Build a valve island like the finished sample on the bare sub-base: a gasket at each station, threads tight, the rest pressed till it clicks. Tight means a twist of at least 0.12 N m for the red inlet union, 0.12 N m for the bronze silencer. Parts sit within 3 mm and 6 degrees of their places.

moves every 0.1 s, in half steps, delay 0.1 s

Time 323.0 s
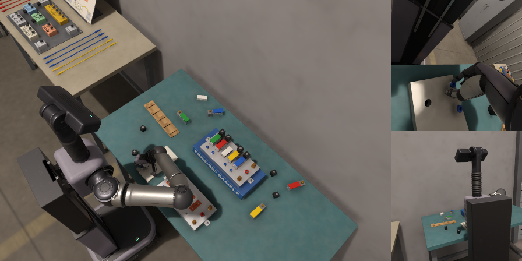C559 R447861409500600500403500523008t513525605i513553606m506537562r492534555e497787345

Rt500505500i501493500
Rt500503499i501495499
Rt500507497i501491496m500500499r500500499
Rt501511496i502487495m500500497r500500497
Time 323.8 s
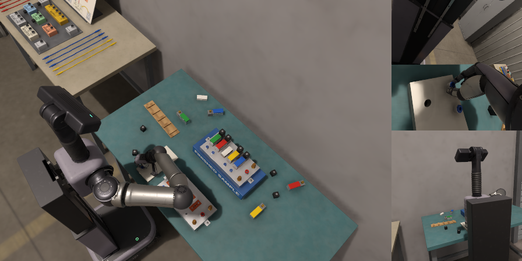C559 R447861409500600500403500523004t512527604i513549606m506537559r492534552e497786345

R511452488t501505499i501494498m500500497r500500498
R528434471500502500500r500501498
R559434441500504500500
R587446409500506500500i501495498
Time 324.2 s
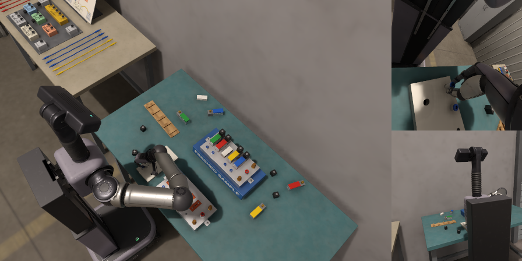C559 R449854407500600500403500523005t513526605i513549606m506537556r492534550e496783338

R611464387t501507498i501493498r500501500
R619476376500506500500t501509498i501492498m500500499r500501499
R623484371499506501500t501510497i501491497m500500498
R623488371497506500500i502490497r500501498
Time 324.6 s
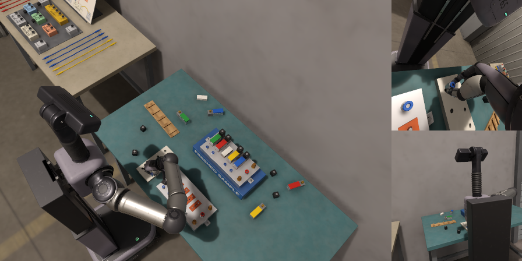C559 R463848393501600501403500526004t513527605i513549606m506537556r492535549e489783319

R626492371497506500500t501511497i502488496m500501498
R624496373497506500500t501512496
R615508380497506500500
R601522394497506500500
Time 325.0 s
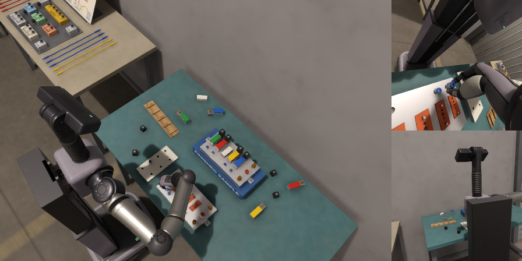C559 R482847374500600501404500529004t513527605i513549606m506538553r492536547e478788303

R573534423
R546540452
R523532475
R510520490t501508498i501492497
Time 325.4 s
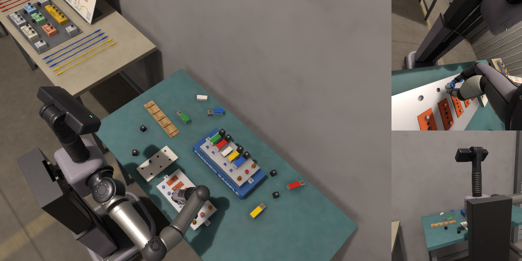C559 R495851359500600500405500532004t513527604i513549606m506538553r492536547e474790299

Rt501505499i501495498
Rm500499501r500499501
Rm500499502r500499502
hold
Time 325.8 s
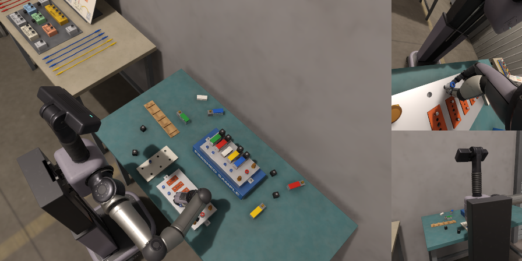C559 R496853359500600500405500532005t513527605i513550606m506538553r492536548e474790300

Rt501507498i501493498
R499500504497500500500
R497502506i501492498r500500499
R497506506496500499500t501507498m500500499
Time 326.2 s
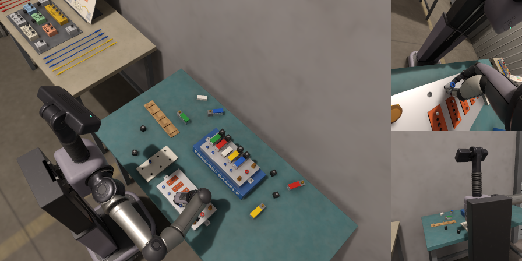C559 R496853359500600500405500531004t513527605i513550606m506537555r492535549e474790300

R499508504497500500500
R499510501
R499508501
R499506501
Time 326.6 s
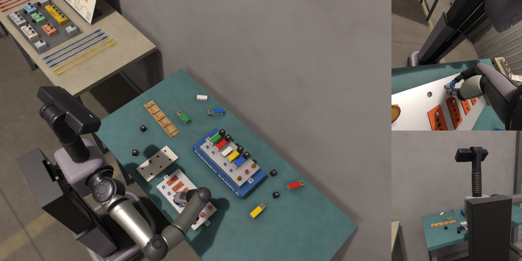C559 R496854359500600498405501531004t513527605i513549606m506537554r492535548e475790300

hold
hold
hold
R499506501t501511497i502489496
R499510501t502513496i503486495r500501499
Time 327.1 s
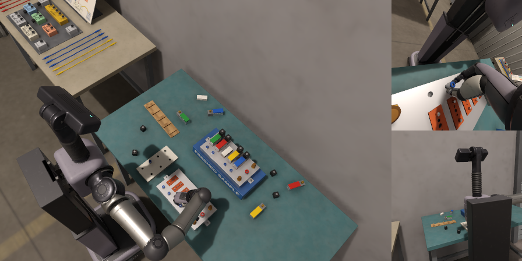C559 R496855359500600498405501531004t513527604i513549606m506537554r492535548e476790301

R499514501t502514495m500501499
R500516500t502517494i503483493
R500518500t502520492i502480491
R500520500t503522491i502477489
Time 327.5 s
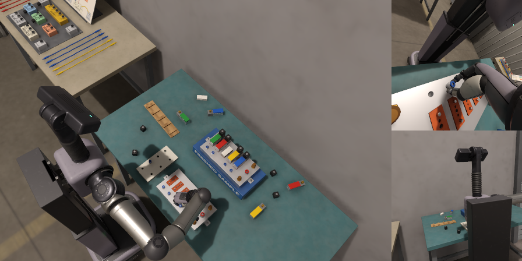C559 R496856359500600498405501531003t513528604i517549606m506538553r492536547e476790301

R500522500t504524490i501474487
R501524499t507526489i503472485m500500499
Rt508527487
Rt505527487i505472484
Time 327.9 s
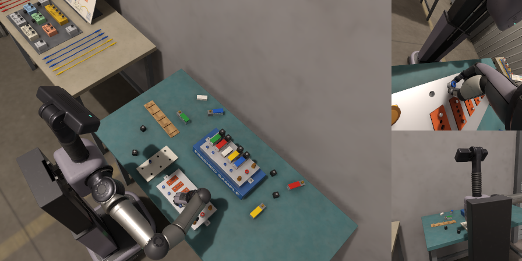C559 R495858359500600498405501531002t510529604i514548605m506538553r492536547e476790302

R503514500r500500499
R503506500
R503500500
R503494500
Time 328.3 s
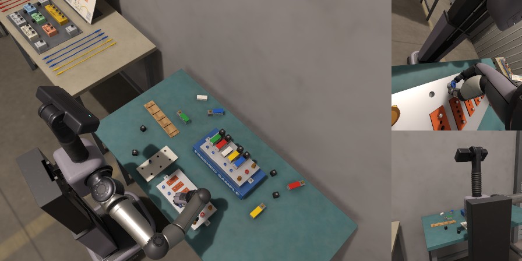C559 R495858359500600498405500531002t509529604i514548605m506538552r492536547e476790301

R503492500
hold
hold
hold
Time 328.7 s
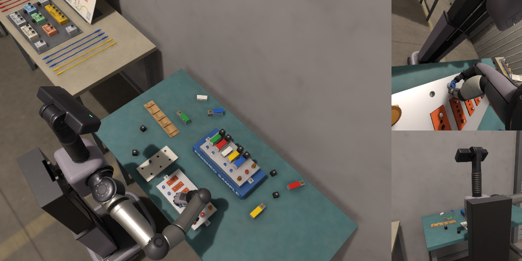C559 R496857359500600498405500531002t509529604i514548605m506538552r492536546e476790301

R499498501500500500500
hold
hold
hold
R499498501
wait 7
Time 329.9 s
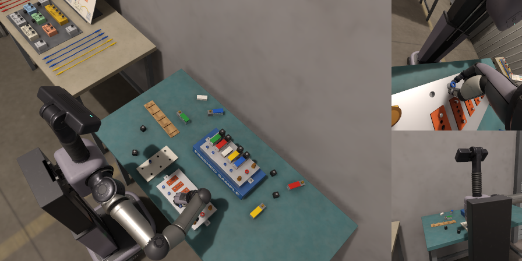C559 R495857359499600498405500532004t509527604i513549606m506538552r492536546e476790301

hold
Rt504516494i502484493
Rt500502500i500498500
Rt500499500i500501500
Rt500498500i500502500
Rt500497499i500503499
R499500501t501494500i500506500m500500502r500499502
Rt503495500i500507499m500499504r500499504
Rt503497501i499505500m500497505r500499504
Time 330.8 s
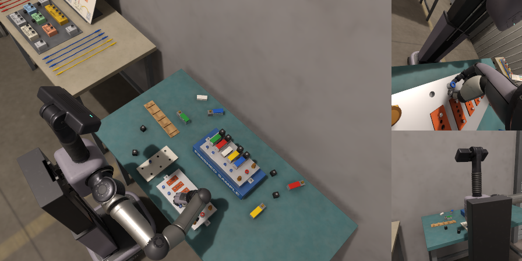C559 R496857359500600498405500531008t509525604i513552605m506538553r492536547e476790301

Rm499500505r500499505
Rt502500501m499500505r500499505
R499494501m500501505
R501486501501500499500m500499503r500500503
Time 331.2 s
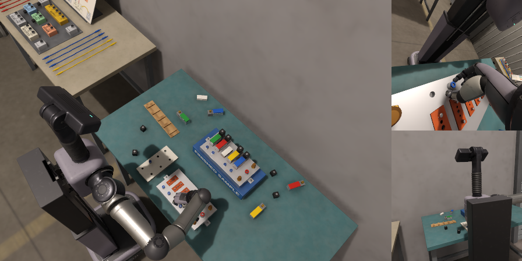C559 R496857359500600498405500531013t512521604i512557605m505537559r492534553e476790301

R501478501m500500502
R501474501r500500501
R499474501503500500500
R499474501
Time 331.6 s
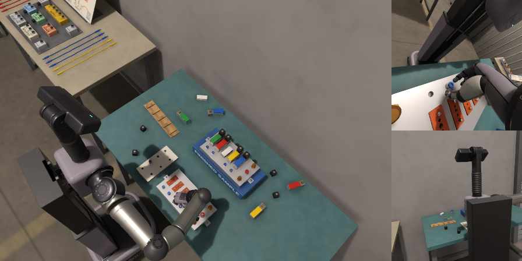C559 R496855359500600499405501531013t513521605i512557605m505536562r492534555e475790300

R499478501503500500500
R499484501
hold
hold
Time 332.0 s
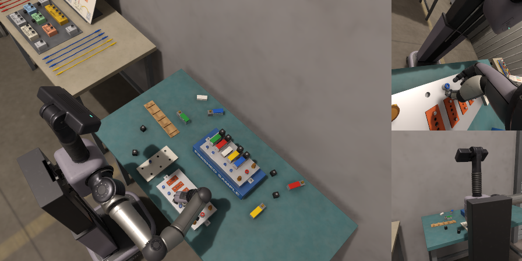C559 R496852359500600500405500531013t513521605i512557605m505536562r492534556e474790299

R499498501
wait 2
R499498499t500506499i500495500
R500498497
Rt500506500
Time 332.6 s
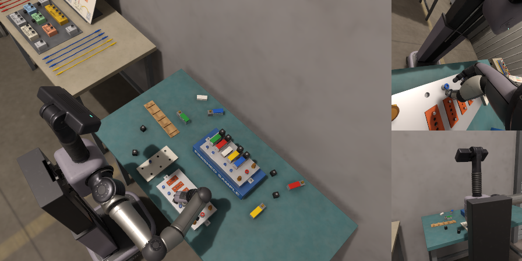C559 R496851359500600500405500531008t513525604i513554605m505536562r492534556e474790299

R500498497t500504500i501495500
Rt500503500i501495500
Rt500504500
Rt500504499i500497499
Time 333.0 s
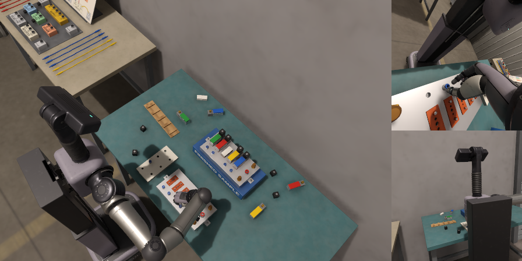C559 R496851358500600500405500531001t513529604i514549605m505537562r492534556e474791299

Rt501513496i502488496m500500498r500500498
Rt500503499i500496499m500500501r500499500
Rt501511496i502489496m500500499r500500498
Rt500496501i499504501m500500501r500500501
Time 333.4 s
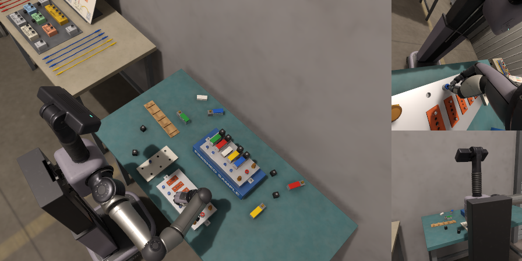C559 R496851358500600500405500531000t513535603i514543604m505536562r492534554e474791299

R499504501t500500501i499500500m500500499r500501500
R497508503t500496501i499504501m500500501r500500501
R497514503t500503499i500496499m500501500
R499514501t500499501i500502501m500500501
R499516501i500501501
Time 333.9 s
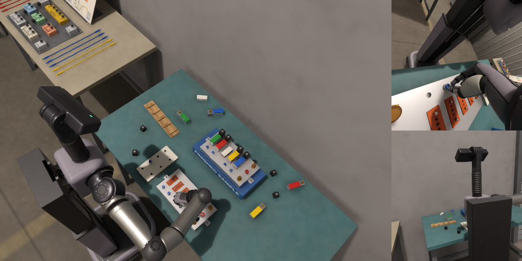C559 R496852358500600500405500531000t513533604i514546605m505537562r492534555e474790299

R499514501t500498501
R499514501
R500518500
R501522501
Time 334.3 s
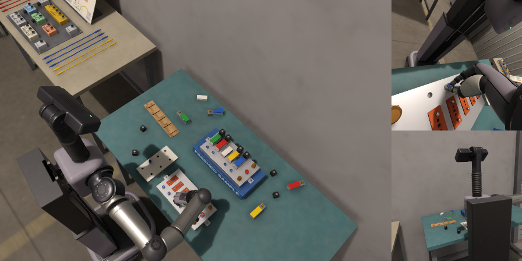C559 R496854359500600500405500531000t513532605i514546605m505537562r492534555e474790300

R503524500i499502500
R503528500
R503530500
R503530497i499504502
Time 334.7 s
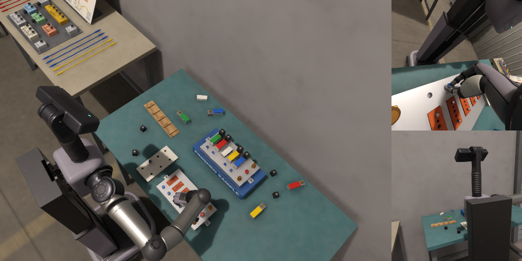C559 R495855359500600501405500531000t512530605i514544604m505537562r492534555e475790300

R504530498t501504499i499504502
Rt501510497i500499500m500500499r500500499
R506528497t501511497i500499499m500500497r500500498
R506520497
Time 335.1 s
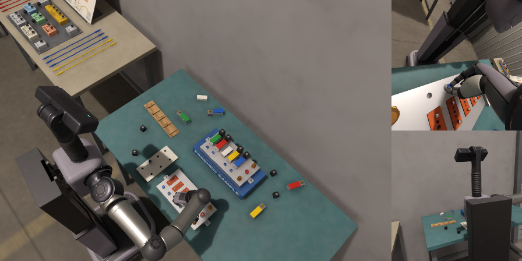C559 R495855359500600501405500531000t512529605i514543604m505537562r492534555e475790300

R504510498m500500497r500500498
R503498497m500500498r500500498
R501488499r500501498
R500488500t502506498i501496499
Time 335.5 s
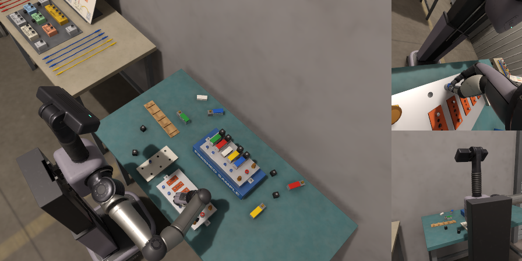C559 R496854358500600500405500531000t512535604i514546604m505537559r492534552e474791300

R500488500t502507498i501494498m500500499
Rt501503499i501496499
Rt501504499i501496499
Rt501505498i501495498m500500499
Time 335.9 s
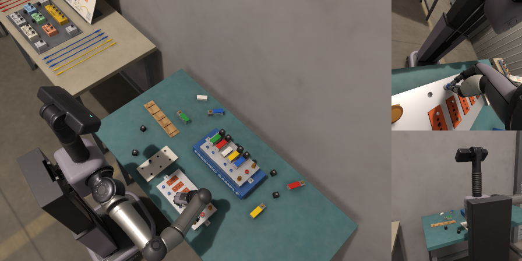C559 R496853358500600500405500531000t513536603i514545604m505537558r492535551e474791299

Rt500496501i499502501m500500502r500499504
Rt500491501i498507501m500500505
Rt500485501i498513501
Rm500500503
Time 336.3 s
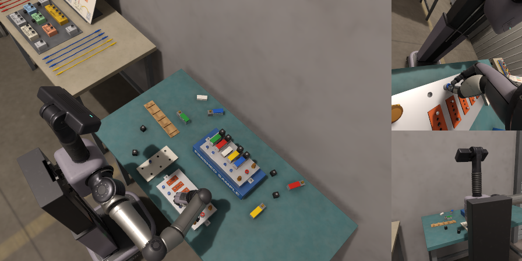C559 R496853358500600500405500531000t513531604i513548605m505537561r492534555e474790299

hold
hold
hold
R496498504
R489492514
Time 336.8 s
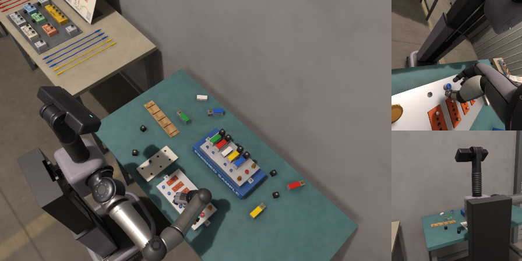C559 R496853358500600500405500531014t513521604i513557605m505537562r492534555e474790299

R479486530500502500500
R460482559500504500500
R438482588500506500500
R419484616500508500500
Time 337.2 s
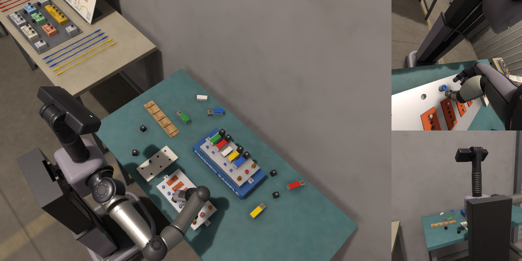C559 R494852362500600500405500532014t513520605i513558605m505537562r492534555e475790300

R405486634500508500500
R399488644500510500500
R394488648501510501500
R392488651501510501500e568464617
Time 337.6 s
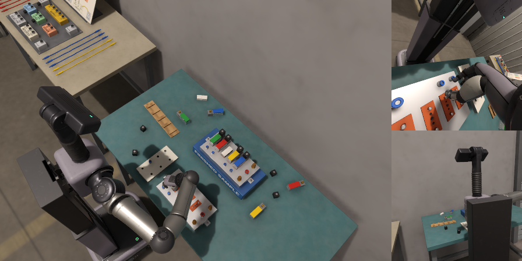C559 R480849383501600499407501536014t513520605i513558605m505537562r492534555e485784312

R392490651501510501500
R394498648501510501500
R401510638503510500500
R420526609
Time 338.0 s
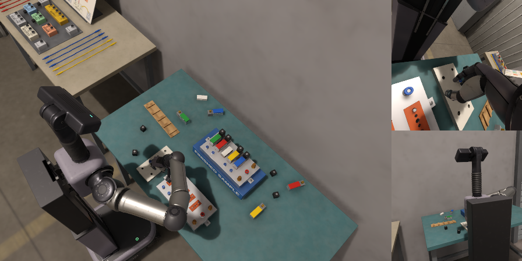C559 R465848405501600499409501541014t513520605i513558605m505537562r492534555e494778333

R444538576
R468534542
R485522519501502501500
hold
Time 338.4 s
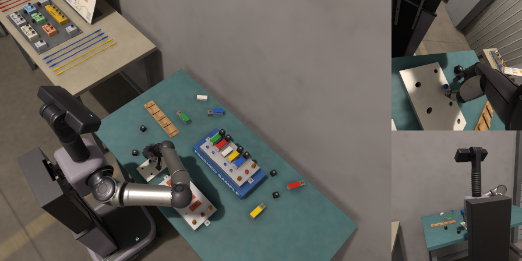C559 R456853417500600499410501543014t513520605i513558605m505537562r492534555e497779345

hold
hold
hold
R499514501
R499530501e504520501
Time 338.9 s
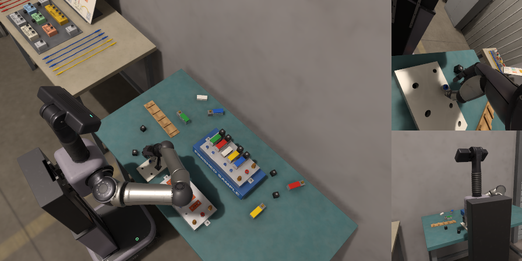C559 R456854417500600500410500544014t513520605i513558605m505537562r492534555e497779346

R497540500
R497538500
R497528500
hold
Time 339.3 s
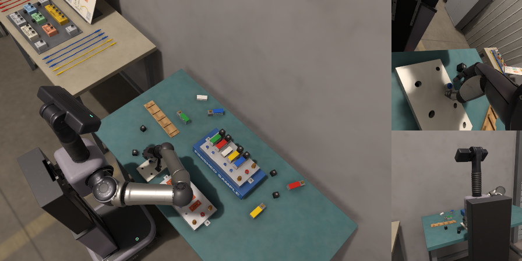C559 R456858417500600500410500544014t513520605i513558605m505537562r492534555e497782347

hold
hold
hold
Rt500505500i500496500
Rt500506500i500495500
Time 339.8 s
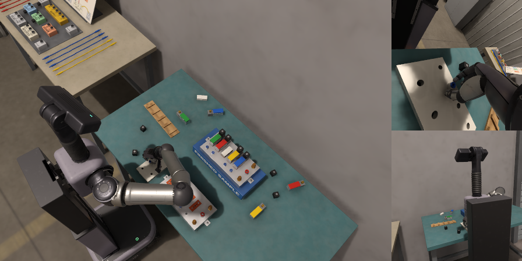C559 R456861417500600500410500544014t513520605i513558605m505537562r492534555e497783347

R499498501
Rt500505500i501495500
Rt500504500i501495500
Rt500504500i501495500
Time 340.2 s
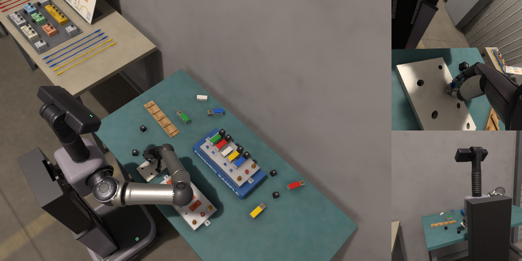C559 R456860417500600500410500544006t513527605i513552605m505537562r492534555e497783347

Rt500502499i500497499
Rt501507498i501494498m500500499r500500499
Rt501511496i501490496m500500497r500500497
Rt501512496
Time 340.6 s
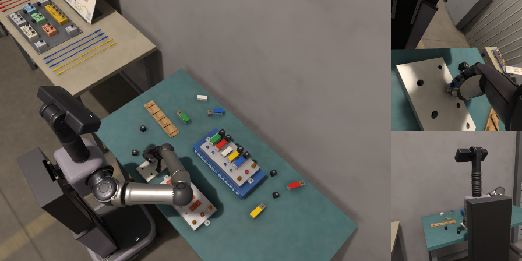C559 R456860417500600500410500544004t513527605i513551605m505537562r492534555e497783347

Rt501512496i502489496m500500497
R499488501m500500497r500500498
R499476499r500500498
R507454487m500500497r500500498
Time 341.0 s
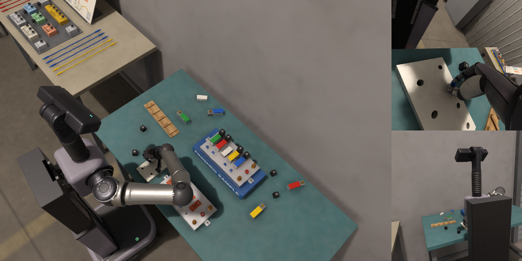C559 R456860417500600500410500544003t513528604i514551605m505537558r492534552e497782347

R521438470500502500500
R545436435500504500500m500500497r500500498
R570448401500506500500
R586466375500508500500
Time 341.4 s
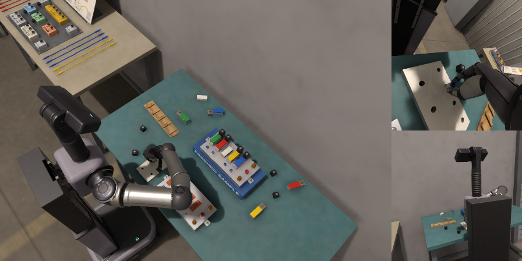C559 R459853414500600500410500544003t513529604i514551605m505537556r492534550e496779340

R596478362500508500500t502511497m500501498r500501498
R597486358500508500500
R599490356499508501500
R599492356
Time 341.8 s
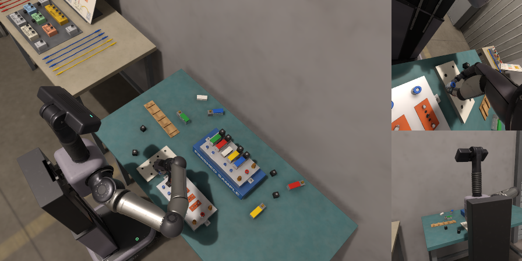C559 R475848392500600501413500549004t513528604i514551605m505538553r492535548e484784311

R600494355497506500500r500501499
R601494353497508500500
R600498355497508500500
R592510366497508500500
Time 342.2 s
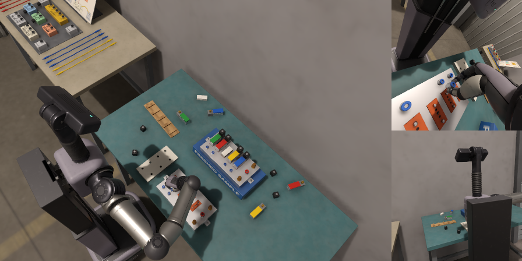C559 R490847370500600501415500552004t513528604i514551605m505538553r492536547e472791298

R581524384497506500500
R558536417
R536540448
R516530474
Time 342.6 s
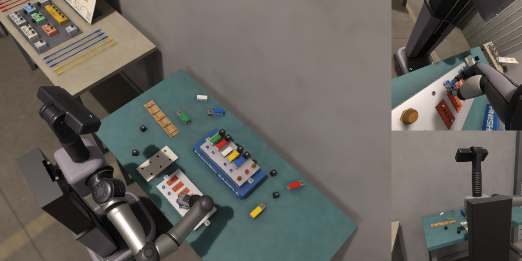C559 R501850353500600501416499555004t513528604i514551605m505538553r492536546e468794295

R507518490
hold
hold
hold
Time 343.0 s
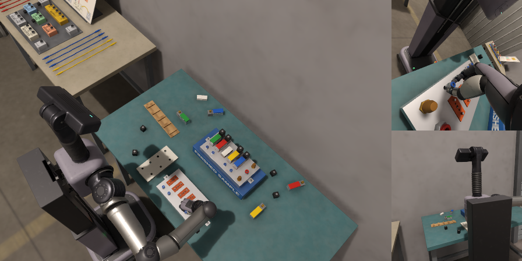C559 R503853351500600500416500555004t513528604i514551605m505538553r492536546e469794295

hold
R500500503
R503502503500500503500
R503506503
R501508501
R499508501
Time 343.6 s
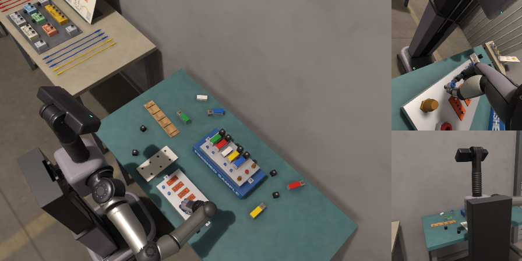C559 R503854351499600500416499555004t513528604i514551605m505538553r492536546e469793296

R499508501
hold
R499504501
hold
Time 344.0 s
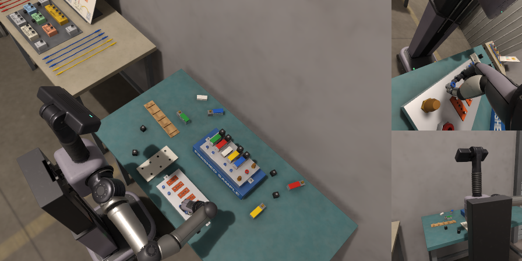C559 R503855351499600500416499555004t513528604i514550605m505538553r492536546e470793296

Rt503511496
hold
hold
R499504501t503518493i502482493r500500501
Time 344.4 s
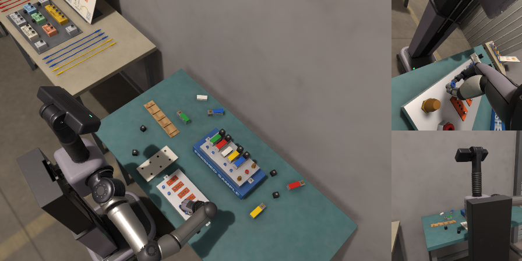C559 R503855351499600500416499555003t514528604i514550605m505538553r492536546e470793296

R499510501t504527488i505474487
R499514501t504528487i505473486
R499518501
R499520501
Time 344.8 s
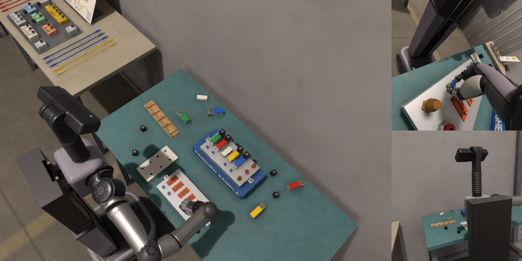C559 R503856351499600500416499555002t514529604i513550605m506538553r492536547e470793296

R500522500
R500524500
R499522501
R499520501
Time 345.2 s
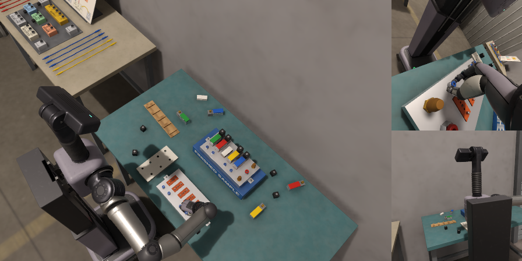C559 R503858351499600500416499555002t514529604i514550605m506538553r492536547e471793297

Rt502527487r500501499
R500514500
R500506500
R500500500
R499494501
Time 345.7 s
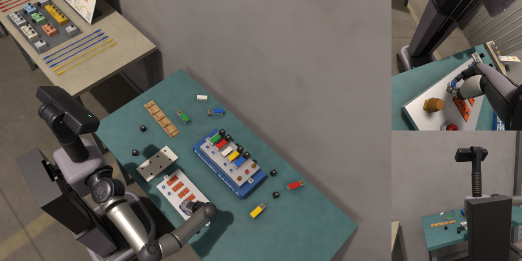C559 R503858351499600500416499555002t514529604i514550605m506538553r492537547e471793297

R499492501
R499494501
hold
hold
